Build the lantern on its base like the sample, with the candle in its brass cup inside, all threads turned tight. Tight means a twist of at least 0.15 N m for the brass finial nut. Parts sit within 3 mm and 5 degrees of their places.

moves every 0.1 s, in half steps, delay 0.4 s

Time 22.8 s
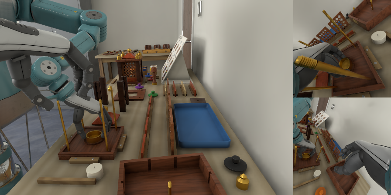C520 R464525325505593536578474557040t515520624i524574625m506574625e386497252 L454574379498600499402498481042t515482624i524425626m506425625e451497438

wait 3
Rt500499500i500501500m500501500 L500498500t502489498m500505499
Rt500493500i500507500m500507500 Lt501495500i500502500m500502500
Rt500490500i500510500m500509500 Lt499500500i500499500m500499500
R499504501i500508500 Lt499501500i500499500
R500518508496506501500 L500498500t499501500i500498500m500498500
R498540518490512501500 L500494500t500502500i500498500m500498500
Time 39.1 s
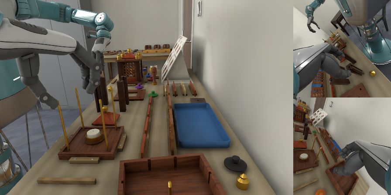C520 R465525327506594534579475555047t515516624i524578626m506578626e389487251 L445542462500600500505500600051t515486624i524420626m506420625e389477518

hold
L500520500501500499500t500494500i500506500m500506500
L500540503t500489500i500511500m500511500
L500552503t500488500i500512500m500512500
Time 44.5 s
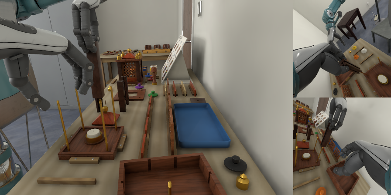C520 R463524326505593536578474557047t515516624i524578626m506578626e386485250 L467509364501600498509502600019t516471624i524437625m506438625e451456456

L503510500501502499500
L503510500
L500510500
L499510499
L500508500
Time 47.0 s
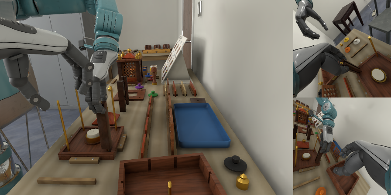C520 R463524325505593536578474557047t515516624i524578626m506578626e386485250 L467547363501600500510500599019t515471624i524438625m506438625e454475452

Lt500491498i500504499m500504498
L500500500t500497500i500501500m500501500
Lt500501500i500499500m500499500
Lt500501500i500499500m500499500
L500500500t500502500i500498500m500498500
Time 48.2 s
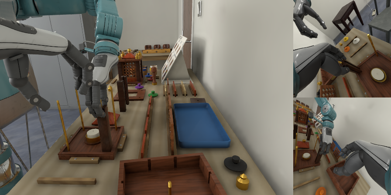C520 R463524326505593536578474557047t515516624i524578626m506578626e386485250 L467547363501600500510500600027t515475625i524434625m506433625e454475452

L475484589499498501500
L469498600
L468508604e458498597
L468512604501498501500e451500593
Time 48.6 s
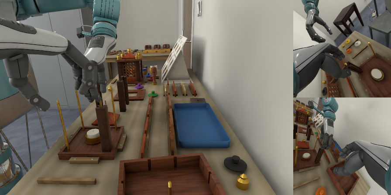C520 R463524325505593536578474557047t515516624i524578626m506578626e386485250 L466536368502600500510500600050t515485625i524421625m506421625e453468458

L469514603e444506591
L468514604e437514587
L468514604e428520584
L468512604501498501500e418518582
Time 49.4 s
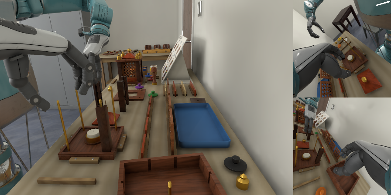C520 R463524326505593536578474557047t515516624i524578626m506578626e386485250 L454538409501600499508501600050t515486625i524421625m506420625e432468496

L479510570
L487506547
L493504524501498501500
L497502511
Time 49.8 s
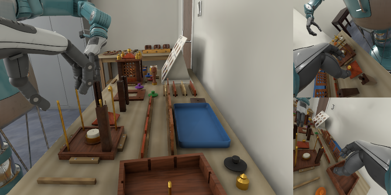C520 R463524326505593536578474557047t515516624i524578626m506578626e386484250 L447540430500600499506501600050t515486625i524421625m506420625e412473511

hold
hold
hold
L501520501503500500500t500493500i500506500m500506500
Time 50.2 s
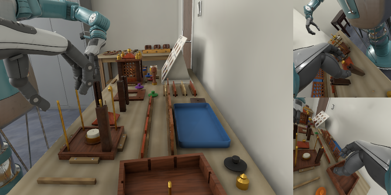C520 R463524326505593536578474557047t515516624i524578626m506578626e386484250 L444541441500600499506501600050t515486625i524421625m506420625e401475516

L501540501t500487500i500511500m500511500
L503552500t500487500i500512500m500512500
L503550500t500488500i500512500m500512500
L500534500t500497499i500502499m500502499
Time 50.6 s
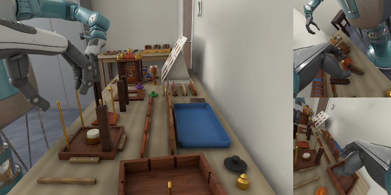C520 R463524325505593536578474557047t515516624i524578626m506578626e386484250 L444542442500600500505500600050t515486625i524421625m506421625e401475516

L500516500t501490497i499505499m500505498
L500506500t502481494i499508498m499508497
Lt502478493i498512497m499511496
hold
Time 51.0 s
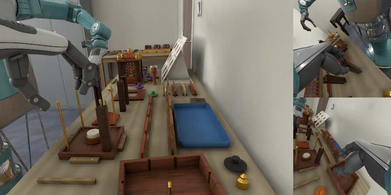C520 R463524326505593536578474557047t515516624i524578626m506578626e386485250 L444552442500600501505500600022t515472625i524434626m506434626e404477515

Lm500511496
hold
L500490500
L500468500
L500450500
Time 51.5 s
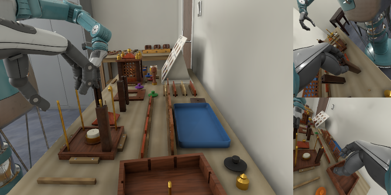C520 R463524326505593536578474557047t515516624i524578626m506578626e386484250 L444553442500600500505500600019t515469624i523436625m506436624e405477514

L500446500
L499456499
L500472500t501481494i499510497m499509497
hold
L500496500
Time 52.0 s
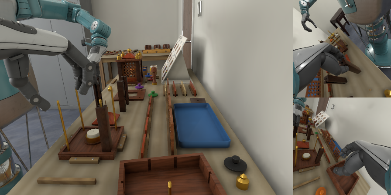C520 R463524326505593536578474557047t515516624i524578626m506578626e386485250 L444547442500600500505500600019t515469624i523436625m507436625e403476515

hold
Lt501482494i499509497
hold
L500498497
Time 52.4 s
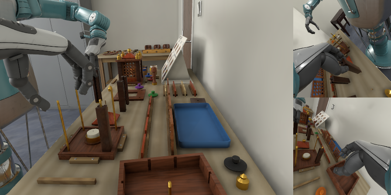C520 R463524325505593536578474557047t515516624i524578626m506578626e386484250 L444541442500600501505499600019t515469624i523436625m506436625e401476516

L499488484
L499474467
L498454441500502500500e543474486
L498438421
L497428411500502500500
L494426408
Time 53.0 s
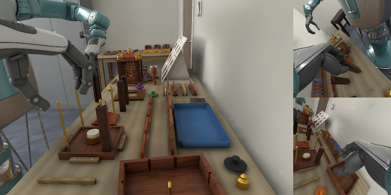C520 R463524326505593536578474557047t515516624i524578626m506578626e386484250 L444540441500600501505500600019t515469624i523436625m506436625e402475516

L494426408497502500500e570448448
L494426408
L497428408499502499500
L495430409
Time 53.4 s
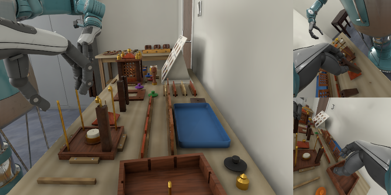C520 R463524325505593536578474557047t515516624i524578626m506578626e386484250 L443528426500600501507499600019t515469624i523436625m506436625e413469511

L497444422497502500500e545454437
L496464439497502500500e532466449
L498498466e520488469
L499524487e510502490
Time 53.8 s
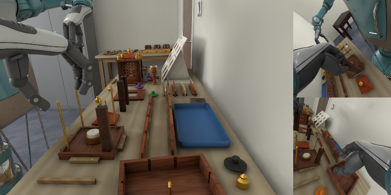C520 R463524326505593536578474557047t515516624i524578626m506578626e386485250 L442513407500600500508500600019t515469624i523436625m506436625e427458499

L500528500
L500516503
hold
hold
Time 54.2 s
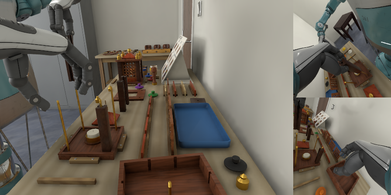C520 R463524325505593536578474557047t515516624i524578626m506578626e386484250 L441506394501600500509500600019t515469624i523436625m506436625e434450488

hold
L501502499
L500506497501502499500
L500508497
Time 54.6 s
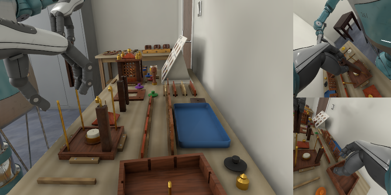C520 R463524325505593536578474557047t515516624i524578626m506578626e386485250 L441509394501600499509501600019t515469624i523436625m506436625e435451488

L501508499
L500508500
L500508500
L500508500
L500508500
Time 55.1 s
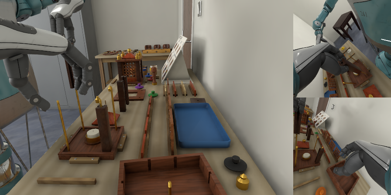C520 R463524325505593536578474557047t515516624i524578626m506578626e386484250 L441511394501600500510500599019t515469624i523436625m506436625e435452488

L500506500
hold
hold
hold
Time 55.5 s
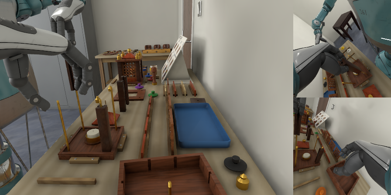C520 R463524325505593536578474557047t515516624i524578626m506578626e386484250 L441512394501600500510500599019t515469624i523436625m506436625e436452487

L500522500
L500544500
L500564500
L500572500500498500500e514520489
L500578500
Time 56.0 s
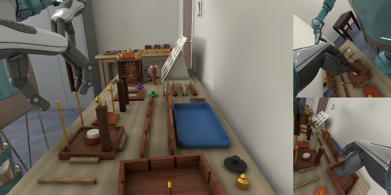C520 R463524325505593536578474557047t515516624i524578626m506578626e386484250 L441513394501600500510500600019t515469624i523436625m506436625e436453487

L500578500
L500578500
L500578500
L500568500
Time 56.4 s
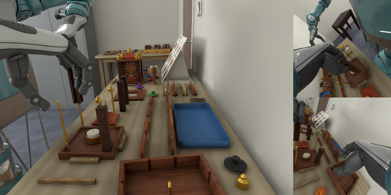C520 R463525326505593536578474557047t515516624i524578626m506578626e386485250 L441525394501600500509500600019t515469624i523436625m506436625e438457486

L500556500
L500534500501500499500
L500516500
hold
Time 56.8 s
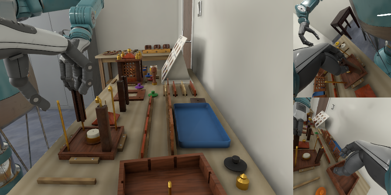C520 R463524326505593536578474557047t515516624i524578626m506578626e386485250 L441541394501600500509500600019t515470624i523436625m506436625e442465483

hold
hold
Lt501491498i499505499m500505498
Lt499500500i500500501m500501500
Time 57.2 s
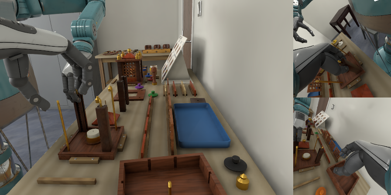C520 R463524326505593536578474557047t515516624i524578626m506578626e386485250 L441549394501600500509500600019t515470624i523436625m506436625e443470482

Lt500501500i500499500m500499500
L500502500t500501500i500498500m500498500
L500498500t500501500i500498500m500497500
L500492500t500502500i500497500m500497500
L500476500t500509500i500491500m500492500e497478500
L501458501t501513500i500487500m500488500
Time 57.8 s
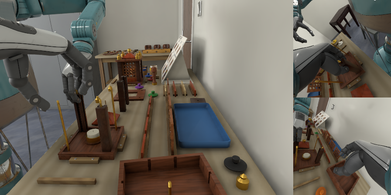C520 R463525325505593536578474557047t515516624i524578626m506578626e386485250 L441549394501600500509500600022t514472624i523435625m506435625e444470482

L506442509
L512438521
L526450547499498501500t500503500
L542470571m500499500
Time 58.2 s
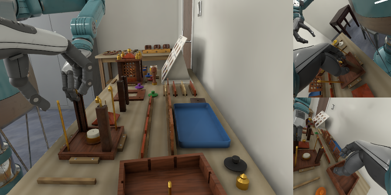C520 R463524326505593536578474557047t515516624i524578626m506578626e386485250 L441546394501600500509500600033t514477624i523429625m506429625e443468482

L551494590
L555512597501498501500e446526562
L558520600501496501500e450526549
L558522600e457524536
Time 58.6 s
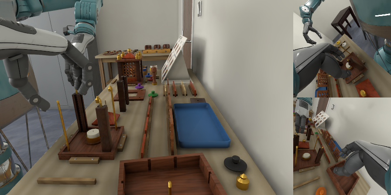C520 R463524325505593536578474557047t515516624i524578626m506578626e386484250 L445535400501600500508500600050t515485624i523421625m506421625e438463489

Re500498500 L557522598500498500500e463520528
L551522593500498500500
L543518573
L532508550
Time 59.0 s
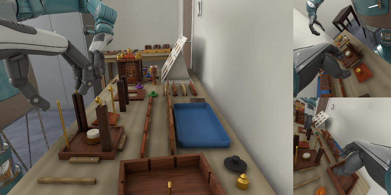C520 R463524325505593536578474557047t515516624i524578626m506578626e386485250 L457537420500600500506500600051t515486624i523421625m506420625e427468502

L515506527
L507502513
L504502504
L501502501500498500500
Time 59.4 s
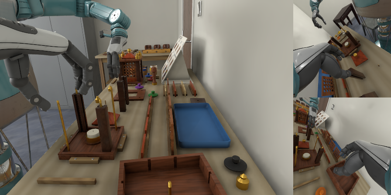C520 R463524326505593536578474557047t515516624i524578626m506578626e386485250 L467541437500600499505501600051t515486624i523421625m506420625e420472506

hold
hold
hold
L500520500t500494500i500505500m500505500
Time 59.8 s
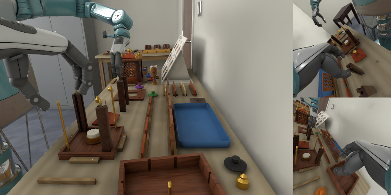C520 R463524325505593536578474557047t515516624i524578626m506578626e386485250 L469542440500600499505500600051t515486624i523421625m506420625e420473507

L499540499501502499500t500488500i500511500m500511500
L499552499t500488500i500512500m500512500
L501548499t500489500i500512500m500512500e511514492
L501534499t500499500i500501500m500501500e511506492
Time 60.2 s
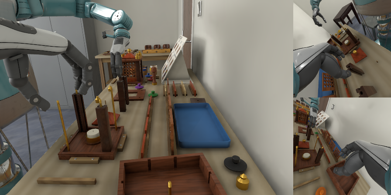C520 R463524325505593536578474557047t515516624i524578626m506578626e386485250 L468542440500600499505501600051t515486624i523421625m506420625e420473507

L500516500t501492498i500504499m500504499
L500506500t500498500i500504500m500504500
Lt500497500i500504500
L500500500t500498500i500501500m500500499
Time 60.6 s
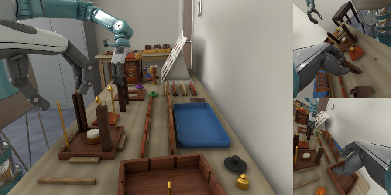C520 R463524326505593536578474557047t515516624i524578626m506578626e386485250 L468552440500600500505500600024t515473624i524434625m506434625e422476506

Lt501488496i499503498m500502498
Lt502479493i499507497m500506496
Lt502480493i499508497m500508497
Li499510497m500509497
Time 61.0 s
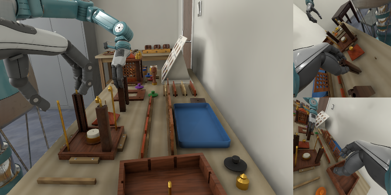C520 R463524326505593536578474557047t515516624i524578626m506578626e386485250 L468553440501600500505500600021t515472625i524436626m506437626e422476505

L500488500t502481494i499511497m499510497
L500468500
L500450500
L500444500
